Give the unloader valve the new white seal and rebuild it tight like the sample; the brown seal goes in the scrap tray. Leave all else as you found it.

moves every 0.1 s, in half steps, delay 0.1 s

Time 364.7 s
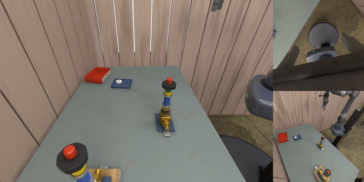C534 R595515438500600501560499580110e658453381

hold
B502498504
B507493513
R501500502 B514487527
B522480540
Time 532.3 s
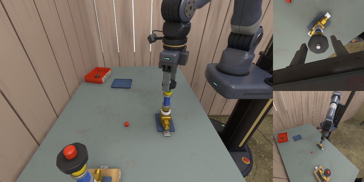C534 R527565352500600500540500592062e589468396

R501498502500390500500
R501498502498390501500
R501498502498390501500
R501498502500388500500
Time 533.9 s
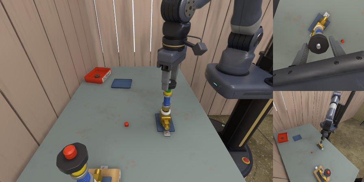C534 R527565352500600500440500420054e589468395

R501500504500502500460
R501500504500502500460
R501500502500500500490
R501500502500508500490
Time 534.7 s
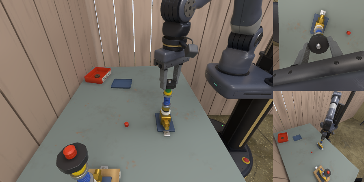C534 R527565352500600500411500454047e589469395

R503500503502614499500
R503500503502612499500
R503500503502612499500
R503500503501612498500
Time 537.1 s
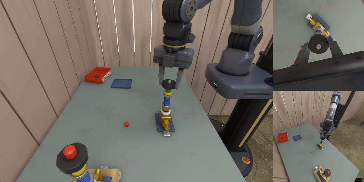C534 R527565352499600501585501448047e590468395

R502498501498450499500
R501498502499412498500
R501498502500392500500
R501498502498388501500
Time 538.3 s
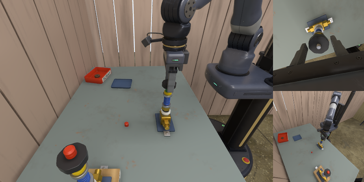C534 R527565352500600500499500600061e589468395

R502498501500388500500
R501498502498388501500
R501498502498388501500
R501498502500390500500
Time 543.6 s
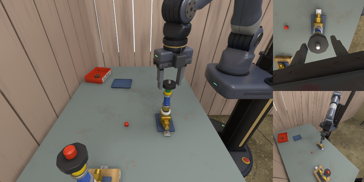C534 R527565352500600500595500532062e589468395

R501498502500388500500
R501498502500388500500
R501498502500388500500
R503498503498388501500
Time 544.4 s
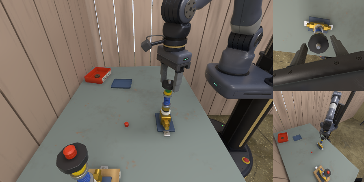C534 R527565352500600500449500586062e589468395

R502498501498390501500
R501498502498388501500
R501498504498388501500
R501500504500388500500
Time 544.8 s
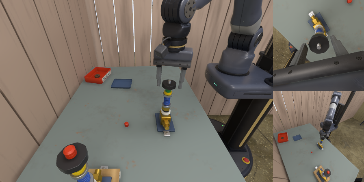C534 R527565352500600500402500521062e589469395

R501500502501388502492
R501498502499388502500
R502498501498396501500
R502498501500436500500
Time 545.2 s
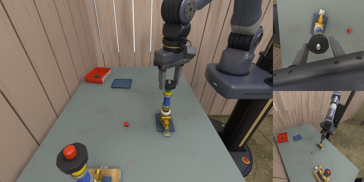C534 R527565352500600500419500441054e589469395

R501498502500478500500
hold
R501498504500500500460
R502498501500500500460
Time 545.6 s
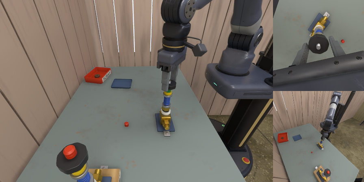C534 R527565352500600500440500420054e589469395

R502498501500500500460
R502498501500500500490
R502498501500508500490
R502498501500548500490
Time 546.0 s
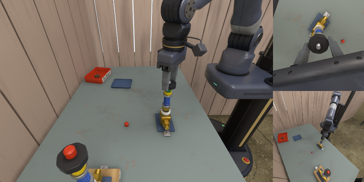C534 R527565352500600500440500420048e589469395

R502498501500588500500
R502498501500608500500
R502498501500610500500
R502498501500612500500
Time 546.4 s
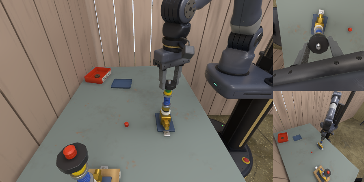C534 R527565352500600500407500464048e589469395

R502498501500612500500
R502498501501612498500
R502498501501612498500
R502498501499612498500
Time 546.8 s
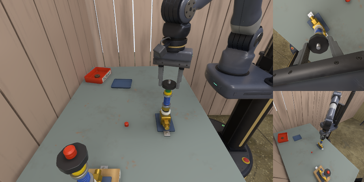C534 R527565352500600500411500545048e589468395

R502498501500612500500
R502498501500612500500
R502498501500612500500
R502498501500610500500
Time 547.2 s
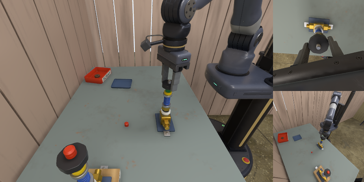C534 R527565352500600500474500597048e589468395

R502498501499612498500
R502498501499614498500
R502498501501614498500
R502498501501612498500
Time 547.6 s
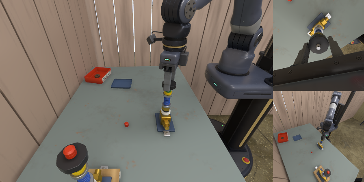C534 R527565352500600500554501584048e589468395

R502498501501610498500
R502498501501612498500
R502498501501612498500
R502498501501612498500
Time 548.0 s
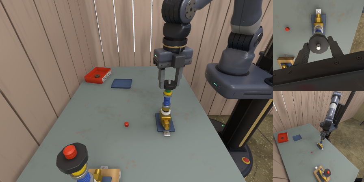C534 R527565352499600500599501516048e590468395

R502498501499604498500
R502498501499566498500
R502498501499524498500
hold
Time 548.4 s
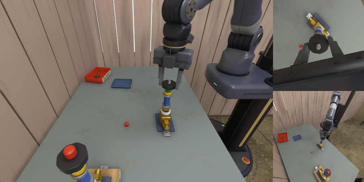C534 R527565352499600500586501450048e589468395

hold
R502498501499498498513
R502498501499488498500
R502498501499450498500
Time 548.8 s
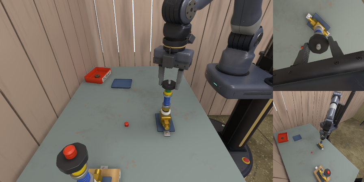C534 R527565352499600501586501448048e589468395

R501500504499412498500
R501500504498392499500
R502498501498390501500
R502498501498388501500
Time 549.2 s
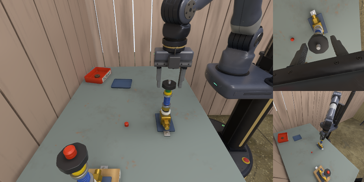C534 R527566352500600500600500501061e589469395

R501498502500388500500
R501498504500388500500
R503498503498388501500
R502498501498390501500
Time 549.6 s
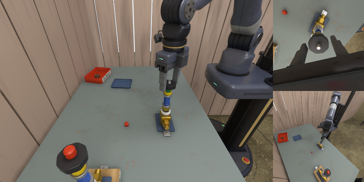C534 R527565352500600500566500575061e589469395

R501498502498390501500
R501498502500388500500
R501498504500388500500
R501500502498388501500
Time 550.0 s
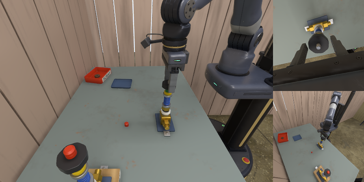C534 R527565352500600500489500599061e589469395

R501500502498390501500
R502498501499388502500
R502498501501388502500
R501498504500390500500
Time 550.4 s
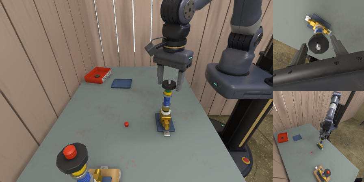C534 R527566352500600500419500558061e589469395

R501498502500388500492
R501498502498388501500
R502498501498398501500
R501498504500436500500
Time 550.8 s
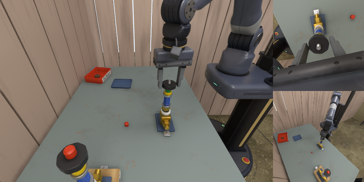C534 R527565352500600500402500479053e589469395

R501498504500478500500
R502498501500496500500
R502498501500500500460
R501498502500500500460
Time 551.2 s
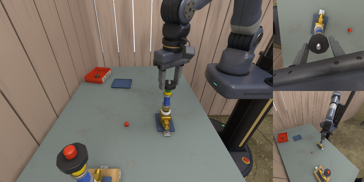C534 R527565352500600500412500452053e589469395

R501500504500500500460
R501500504500500500490
R501500504500508500490
R501500504500546500490
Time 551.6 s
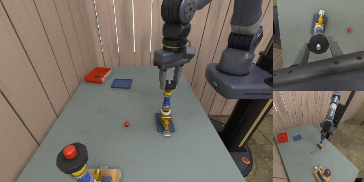C534 R527565352500600500412500452048e589469395

R501500504500588500500
R503500503500610500500
R503500503500614500500
R503500503502614499500
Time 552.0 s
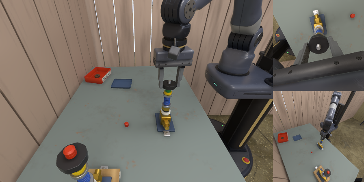C534 R527565352500600500400500504048e589469395

R503500503502614499500
R503500503502614499500
R503500503502614499500
R505500503501612498500
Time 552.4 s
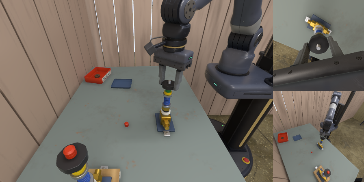C534 R527565352500600500436500577048e589469395

R505500503501612498500
R505500503501612498500
R505500503501614498500
R504500501501614498500
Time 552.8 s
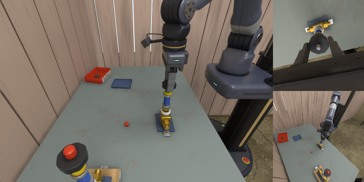C534 R527565352499600500514500599048e589469395

R504500501501612498500
R504500501501604498500
R504500501501598498500
R504500501501592498500
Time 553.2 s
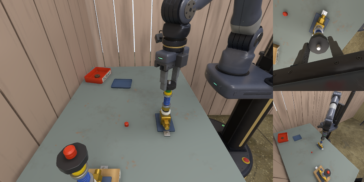C534 R527566352499600500581501558048e589468396

R504500501501586498500
R502500501499580498500
R503498503499572498500
R503498503502566499490
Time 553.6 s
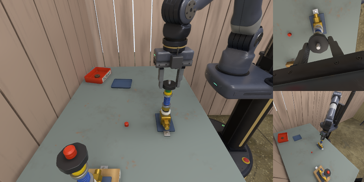C534 R527566352500600500600500501048e589469395

R503498503502560499490
R503498503499556498490
R503498503499550498500
R502498501500534500500
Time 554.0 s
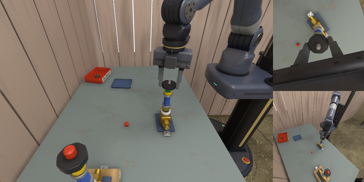C534 R527566352499600500594501465048e589469395

hold
hold
R502498501500504500513
hold
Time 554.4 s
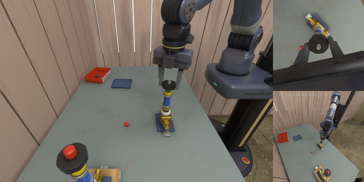C534 R527566352500600500586500450048e589469395

hold
hold
R501494502
R501470502
